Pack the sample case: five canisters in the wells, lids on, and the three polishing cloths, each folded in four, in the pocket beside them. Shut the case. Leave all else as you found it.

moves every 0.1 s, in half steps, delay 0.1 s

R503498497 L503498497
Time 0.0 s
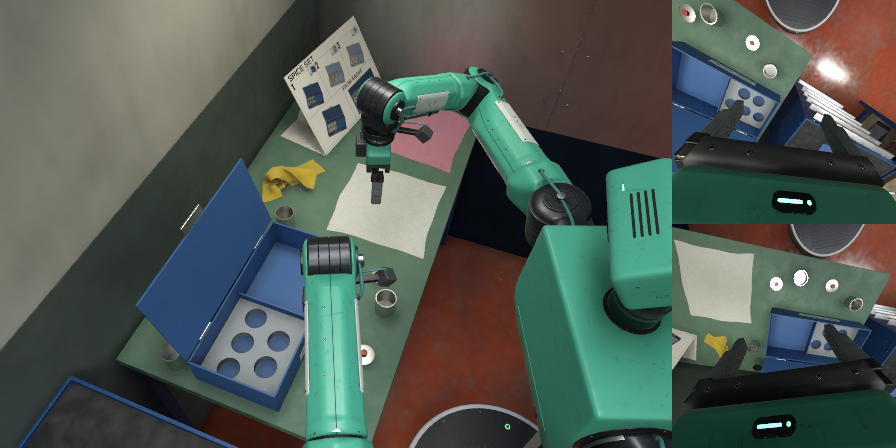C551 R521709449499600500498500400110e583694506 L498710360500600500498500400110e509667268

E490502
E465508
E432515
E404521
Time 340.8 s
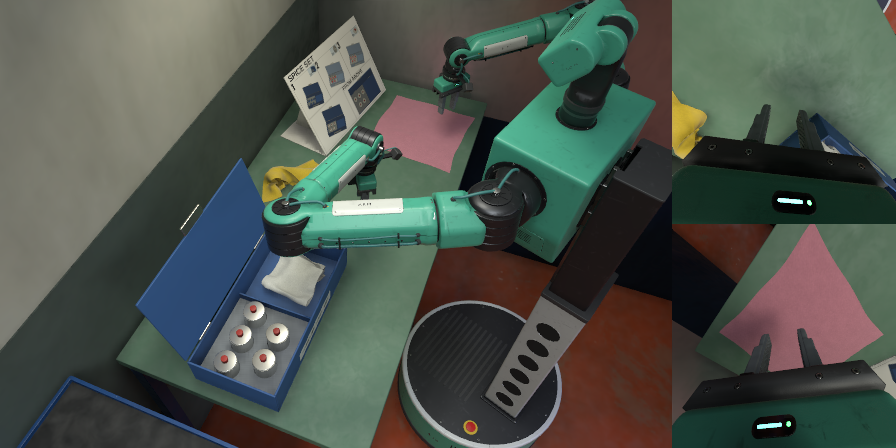C551 R590784600500600500413500451038e681708606 L519779498499600499519500402038e477706415

R524506520502522499500 L565506554500476500500
R524506520500522500500 L565506554500474500500
R524508520500524500500 L564506555503474500500
R523508518500524500500 L564506555503476500500
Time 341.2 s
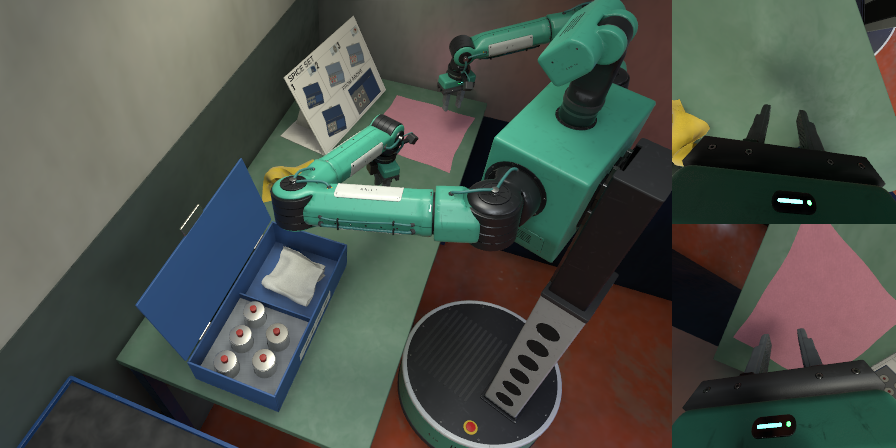C551 R595786606500600500406500467038e686708605 L533781510500600499538500408038e480710434

R523508518500524500500 L564506555500476500500
R524508520500524500500 L564508555500476500500
R523508518500522500500 L563508554502476499500
R523508518502522499500 L560510550503478500500e537514572
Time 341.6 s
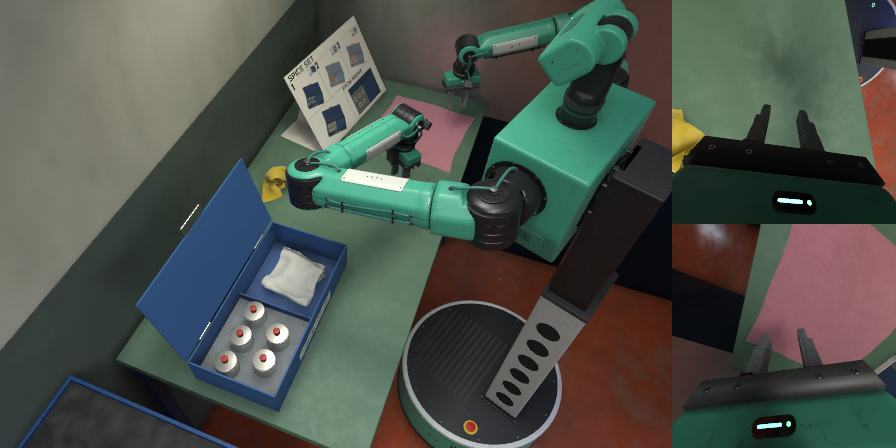C551 R600788610500600500401500484038e690708604 L547783523500600499554500416038e486715452

R523508518502524499500 L559514552501478502500
R523508518500524500500 L556516551500478500500
R521506519501522502500 L552520549502480499500
R523506518501524502500e512492496 L551522547503480500500
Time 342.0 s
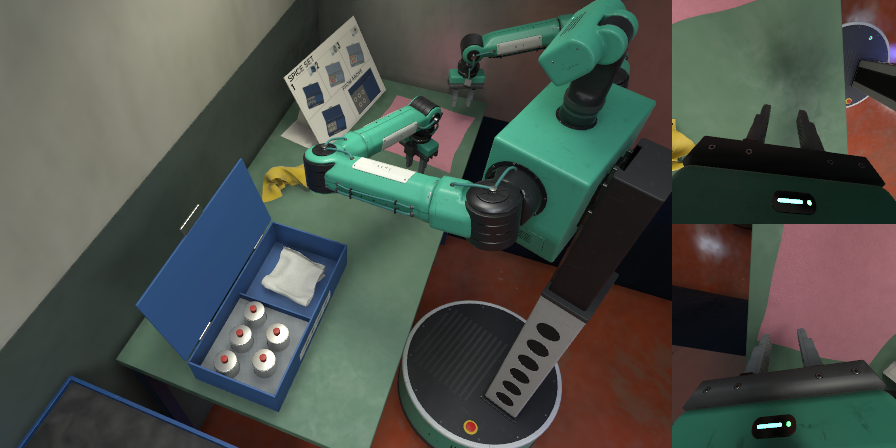C551 R605790615500600500400500502038e693708603 L559786535500600499568500426038e495719468

R523508518500524500500 L551524547503480500500
R521508519502522499500 L551522547502480499500
R523510518502522499500 L551524547500480500500
R522512517500522500500 L549522549501482502500
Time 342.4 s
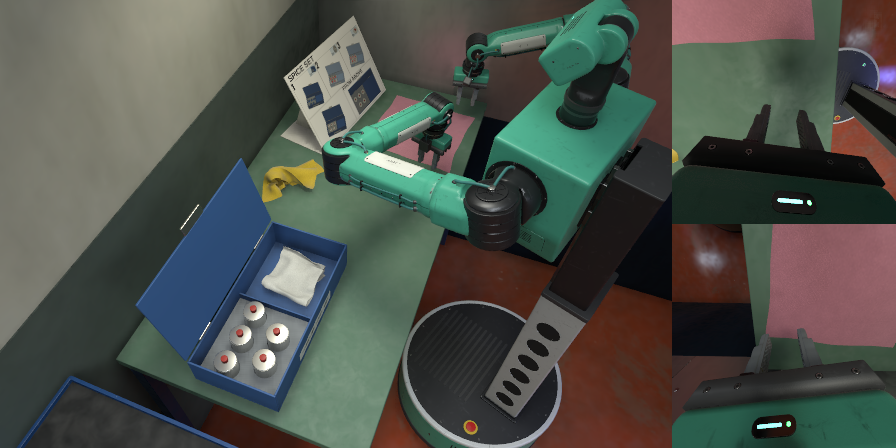C551 R609793620500600500402500519038e696707602 L570792546500600500578500438038e505724479

R521514512500520500500 L549522549503482500500
R519518509500518500500 L550524546502480499500
R516522506500518500500 L547522545502480499500
R513520505500516500500 L542518542501484502500
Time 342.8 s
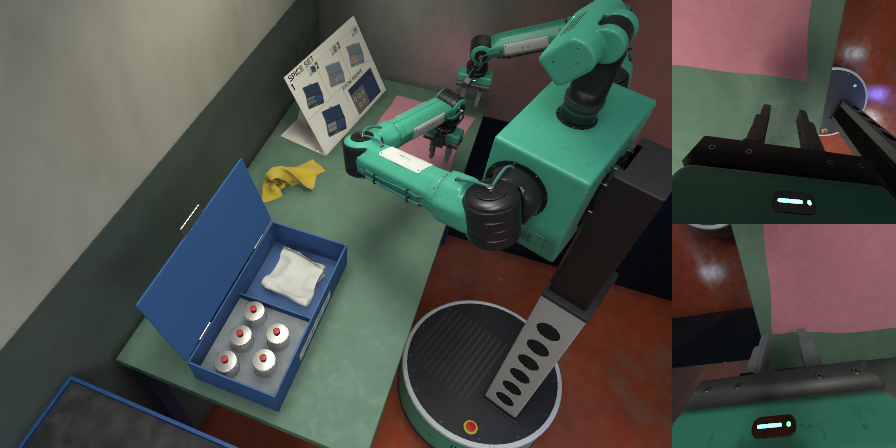C551 R614797623500600500406500534038e699708601 L581798557500600499587500450038e517728489

R512518504502512499500 L536516533501486502500
R508512501502508499500 L525510521502490499500
R504506499 L515506511502494499500
R502500499501502502500 L506502505
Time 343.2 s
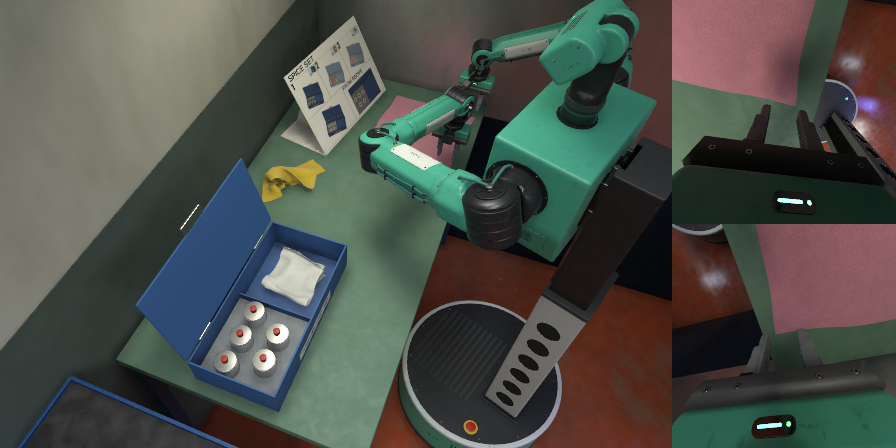C551 R616801624500600500409500542038e699709600 L588801564500600499591500458038e527731495

hold
hold
hold
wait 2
L498498494
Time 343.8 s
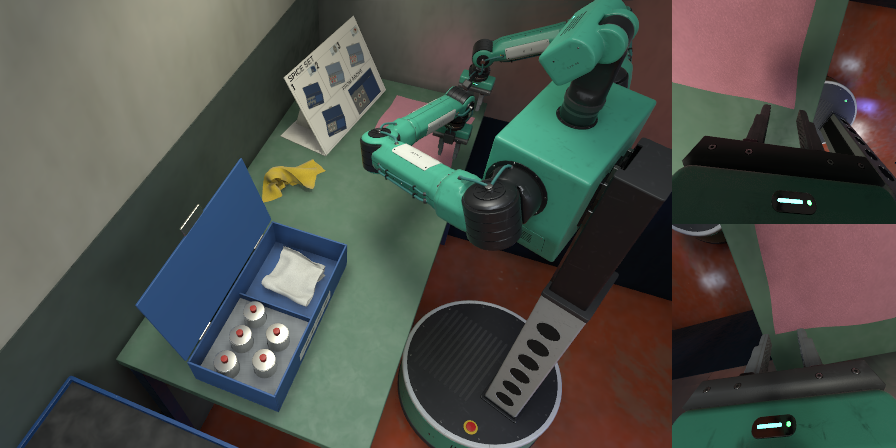C551 R616801625500600500409500542038e700709600 L589801565500600500591500459038e529732496

hold
hold
hold
R502506496 L503506498
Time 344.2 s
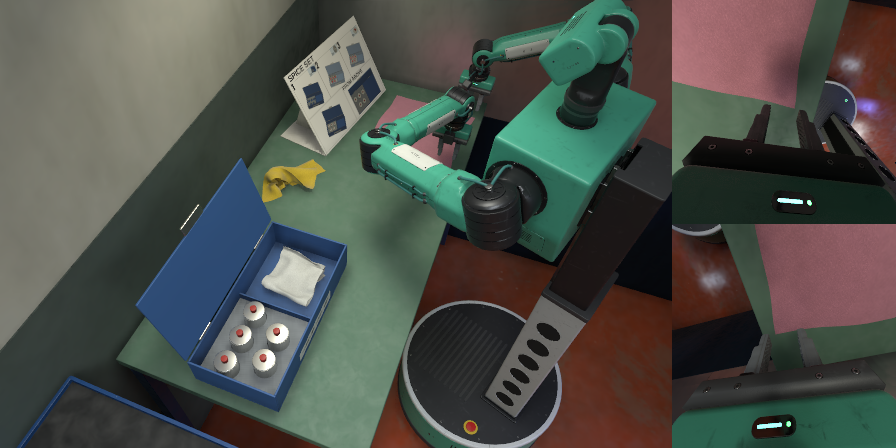C551 R616801625500600500409500542038e700709600 L588801565500600500591500459038e528732495

R504516495 L505516497501498502500
R505528497501502502500 L508528497
R507538495 L509536499502498503500
R507538495501502502500 L509538496
